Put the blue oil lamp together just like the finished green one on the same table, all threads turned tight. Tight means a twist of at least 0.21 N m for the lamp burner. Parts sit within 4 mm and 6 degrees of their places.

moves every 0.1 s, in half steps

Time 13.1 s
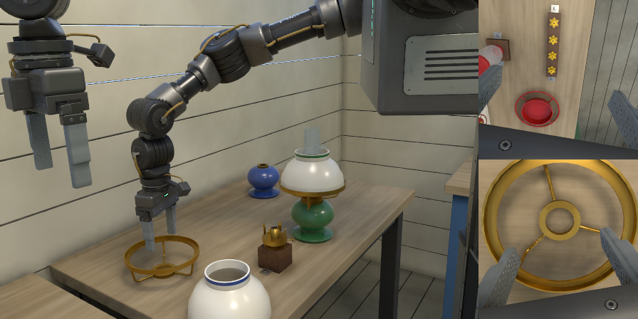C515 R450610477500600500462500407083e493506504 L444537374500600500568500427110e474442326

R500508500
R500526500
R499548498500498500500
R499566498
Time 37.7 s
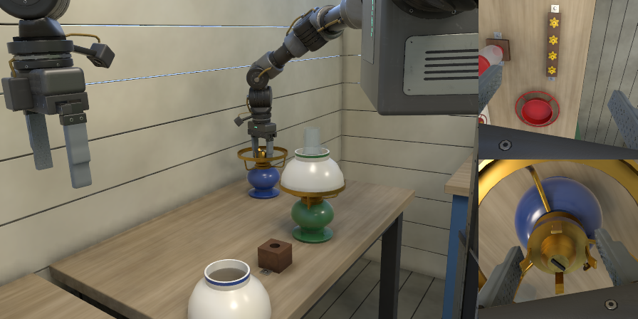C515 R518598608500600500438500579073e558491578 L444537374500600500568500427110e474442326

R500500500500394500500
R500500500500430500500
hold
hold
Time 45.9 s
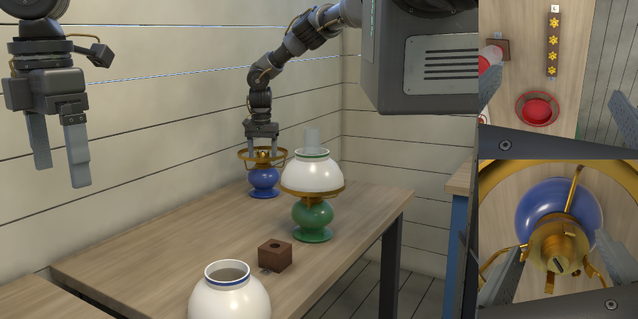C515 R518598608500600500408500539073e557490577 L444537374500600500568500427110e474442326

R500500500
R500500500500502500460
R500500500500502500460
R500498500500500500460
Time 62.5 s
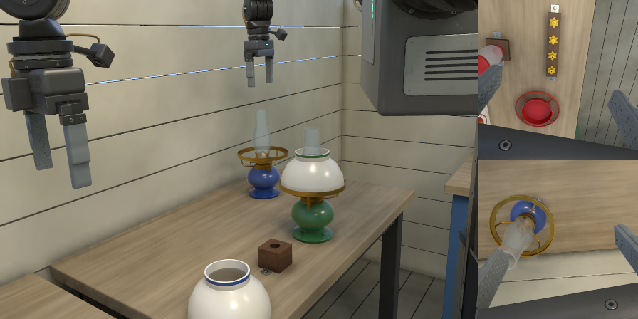C515 R517529574500600500450501413110e575441573 L444537373500600500568500427110e475442326

hold
R500498496500500500500
hold
hold
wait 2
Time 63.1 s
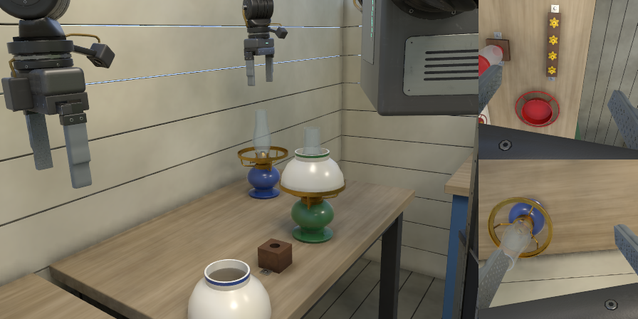C515 R517529573500600500450500413110e575440573 L444537374500600500568500427110e475442326

R502500504
R505500506499502503500
R506500508500504504500e520504503
R509500509498506505500e522504504
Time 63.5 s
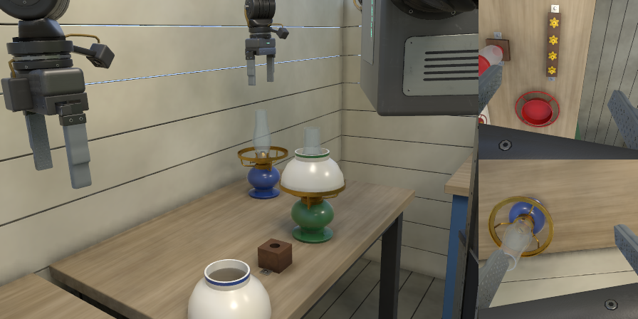C515 R518529574499600500449499414110e577441573 L444537374500600500568500427110e475442326

R510500511498508505500e525508505
R511500512499508507500e531514508
R511502512500510509500e536518508
R513504511498510510500e539522509
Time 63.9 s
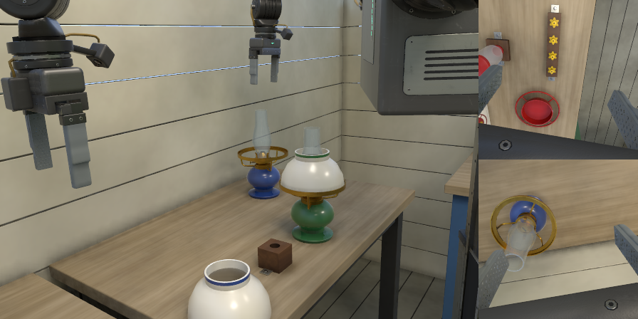C515 R520529577493600500443496418110e583443575 L444537374500600500568500427110e475442326

R512508510497510511500e539528509
R509510509495510512500e541532510
R507514505493512513500e541538510
R503516501493512513500
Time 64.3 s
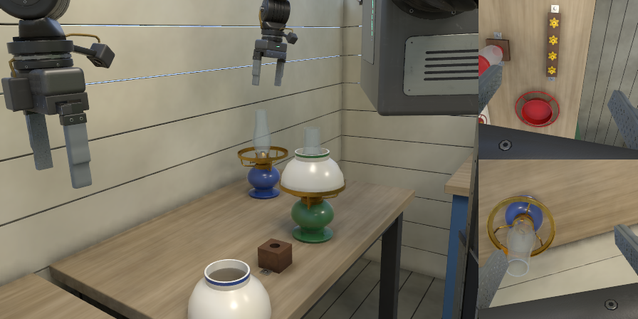C515 R522531578484599496438487423110e591450577 L444537374500600500568500427110e475442326

R498520496493510513500
R491522491492508515500
R483522484492506515500
R475522477492504515500e512562510
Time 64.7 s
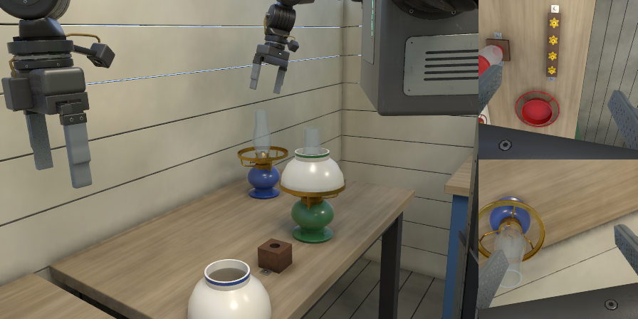C515 R519536576474596492436477427110e597460579 L444537374500600500568500427110e475442326

R466524470490504514500e506566511
R457522461489502517500e497568508
R449518454490498516500e486566507
R440514446490494516500e472566508
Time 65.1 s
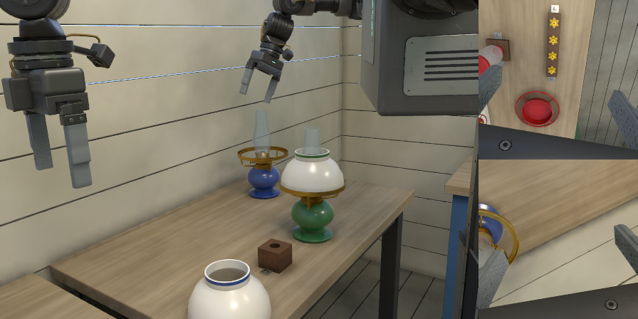C515 R510540568463592486439465429110e597474580 L444537374500600500568500427110e475442326

R437512436490490514500e460562505 Le500500500
R434508422489486513500e453552504
R436504407490480512500e440544502
R444502394490474507500e434542498
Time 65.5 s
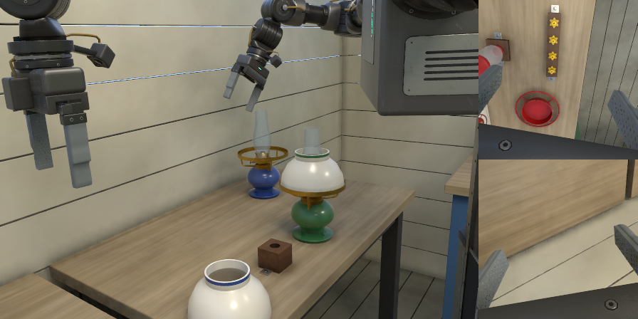C515 R497542552458587475451455426110e587485581 L444537374500600500568500427110e475442326

R455500384491470505500e426532496
R466498378492464502500e418518493
R475494375496460500500e411506490
R484492380499458498500e409496486
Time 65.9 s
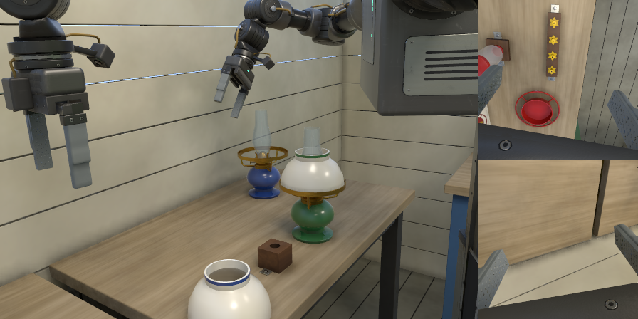C515 R490541527466586461471451418110e570490580 L444537374500600500568500427110e475442326

R495490390503458496500e410482484
R503490402507458496500e411470481
R510488416512460496500e418464477
R516486431513462495500e426454475
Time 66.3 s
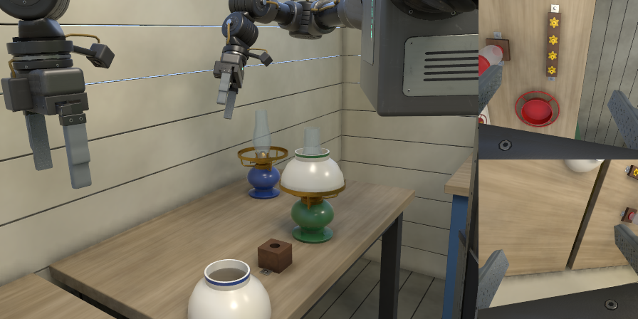C515 R491539508480589459495457410110e553485577 L444537374500600500568500427110e475443326

R520486442516464496500e430448473
R520488460521468496500e436444472
R521488471522470495500e440436468
R521490484522474495500e452434469
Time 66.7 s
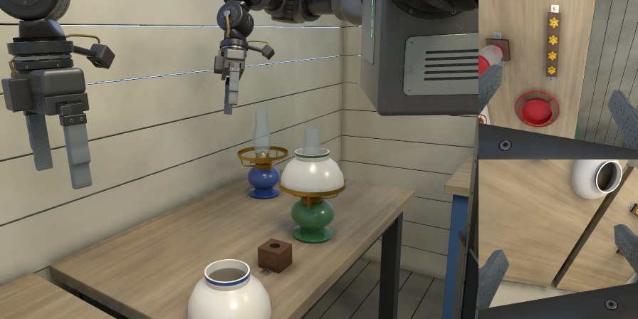C515 R495537500491594468515470406110e539473571 L444537374500600500568500427110e474443326

R521488493522476495500e461430468
R520488503523480497500e468434469
R520488508523484497500e473438469
R516488514522486495500e476444472
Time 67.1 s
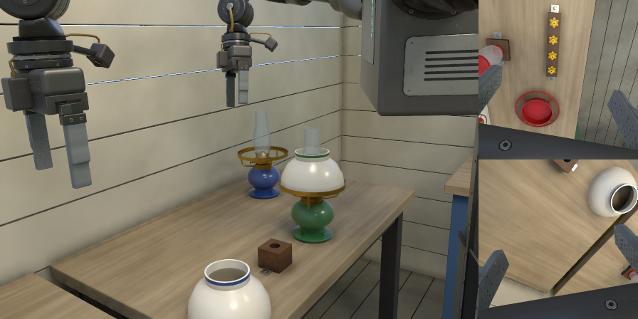C515 R499534501496598483527484405110e533460565 L444537374500600500568500427110e475442326

R516488517521488496500e483446473
R511488517519490497500e488452477
R510490515517492498500e489460479
R510490515512494498500e495466482
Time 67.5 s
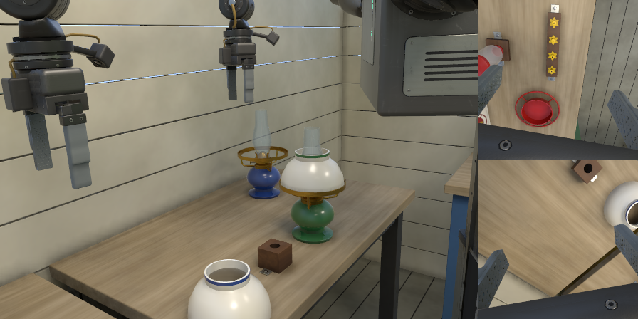C515 R501532504499600494532495406110e530451560 L444537374500600500568500427110e475443326

R509492513511496499500e497472486
R506494511508498498500e497480490
R503496505504498500500e498486492
Re500492496
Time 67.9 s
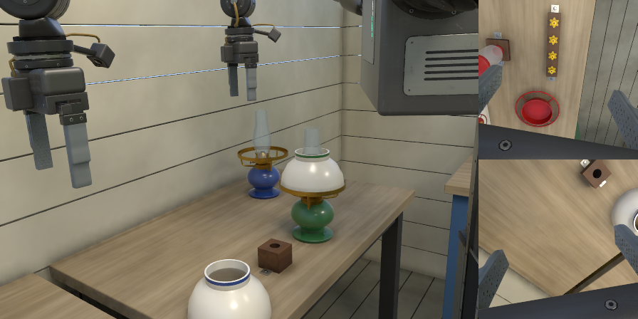C515 R502531506500600500534500406110e529446558 L444537374500600500568500427110e475442326

hold
hold
R496514484e483498484
R493532465e464498469
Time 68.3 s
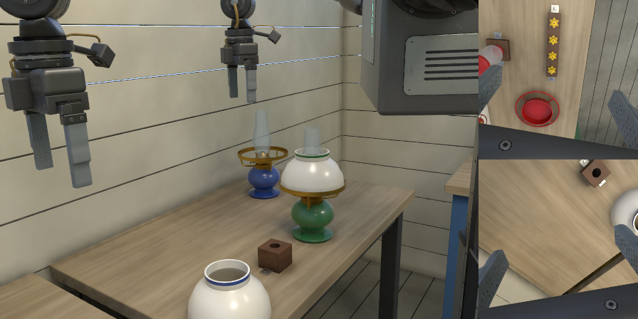C515 R502533504500600500535500406110e528445557 L444537374500600500568500427110e474442326

R491552444e440508450
R488564430
R488572421
R489574418
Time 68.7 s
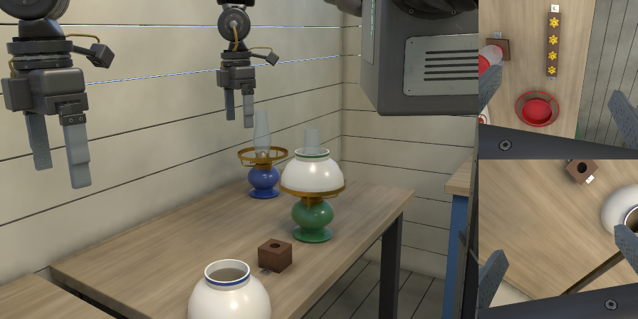C515 R499546490500600500535500406110e514450546 L444537373500600500568500427110e475442326

R489576418500500500500
R487576419
R487574419
R487574419
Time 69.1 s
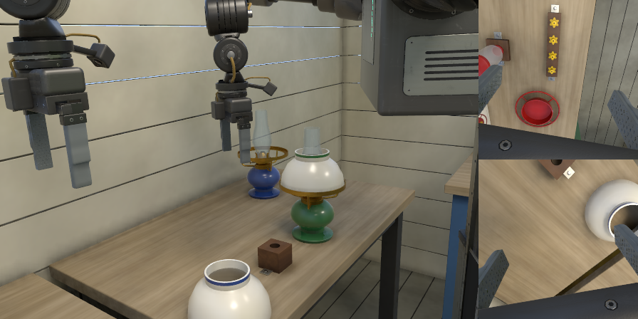C515 R496561474501600500534500406110e499463529 L444537374500600500568500427110e475442326

R489574418
R490574420
R488574421
R488574421
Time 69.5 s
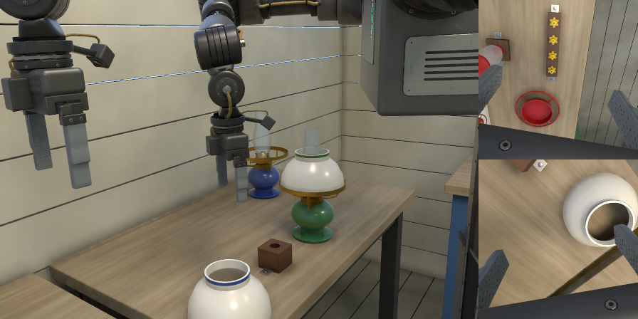C515 R494575459501600500534500406110e491477512 L444537374500600500568500427110e475442326

R488574421
R488572421
R488572421
R488570425
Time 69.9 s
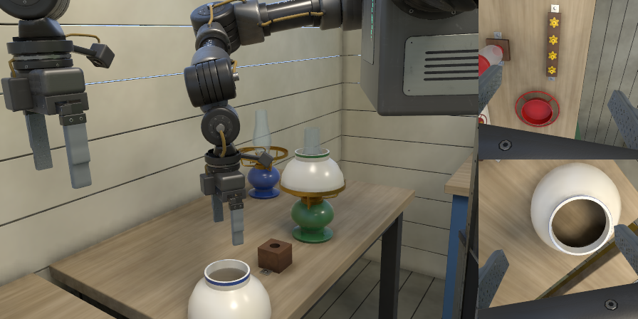C515 R491592441501600500534500406110e489491495 L444537374500600500568500427110e475442326

R490558446
R494544471
R497524490
R500508500
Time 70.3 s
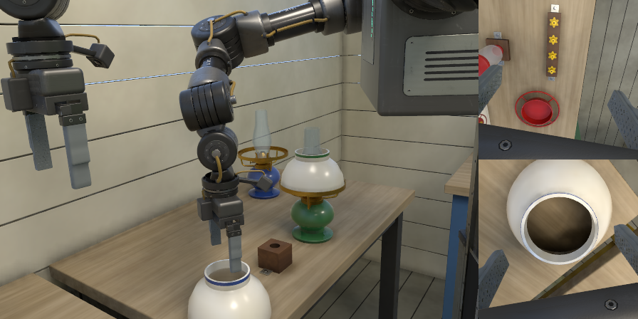C515 R490600435500600500534500406110e490499487 L444537373500600500568500427110e475442326

hold
hold
hold
R502514499
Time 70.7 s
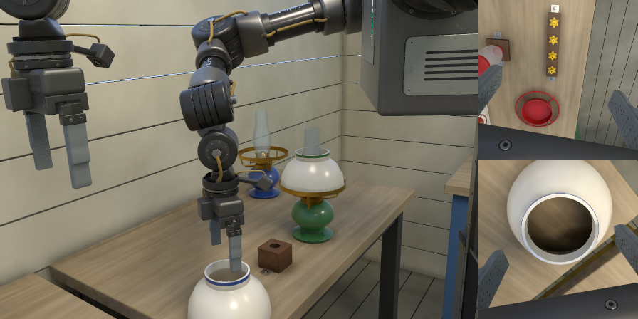C515 R490600435500600500534500406110e490499487 L444537373500600500568500427110e474442326

R504530498
R504540498
R502538499e512542501
R502532499e513544502
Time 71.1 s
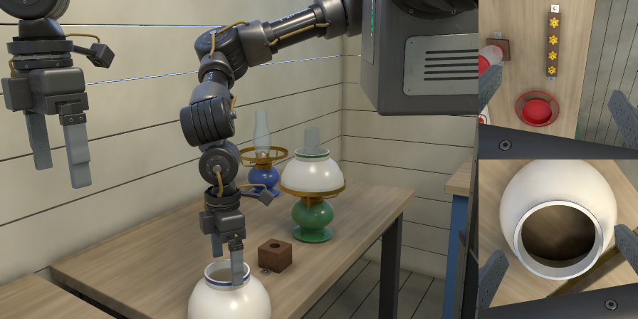C515 R490607435500600500535500406110e491505487 L444537374500600500568500427110e475442326

R500524500e510534506
R500514500
hold
hold
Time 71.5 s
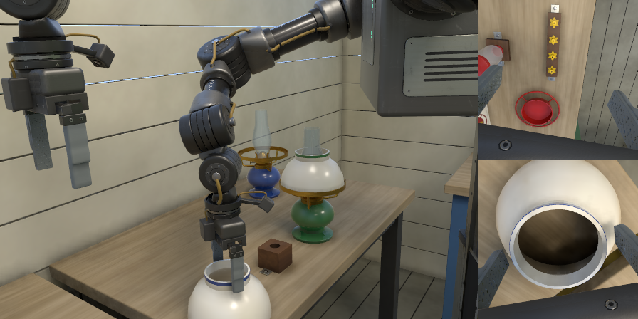C515 R490610435500600500534500406110e493510487 L444537374500600500568500427110e475443326

R500500500500500500460
R500500500500500500460
R500500500500500500460
R501500502500500500460
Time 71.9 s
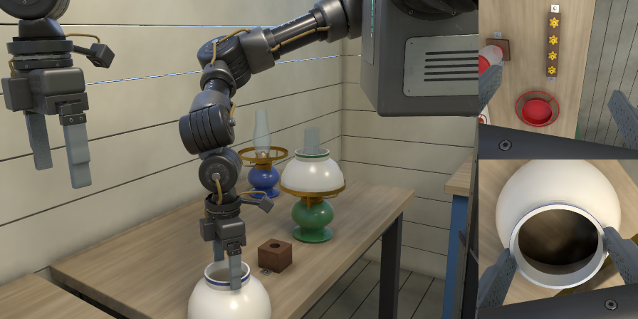C515 R490610435500600500534500406088e493510487 L444537374500600500568500427110e475443326

R501500502500500500490
R501500502500500500490
R500498500500500500490
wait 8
R498478505
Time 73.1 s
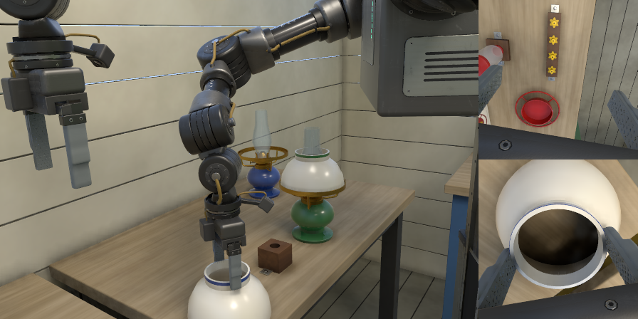C515 R490610435500600500535500406088e493510487 L444537374500600500568500427110e475443326

R494456514
R480444540
R468446569
R459448589
